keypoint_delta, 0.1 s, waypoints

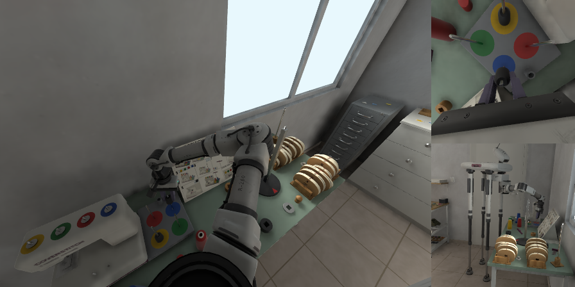R -214 618 344, 1 99 -13, -100 1 -2, 28. Base. Head -13 40. Camera 1485, 0 64 76, 100 0 0

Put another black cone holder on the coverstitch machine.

R500515509496498483505497483 B499500500
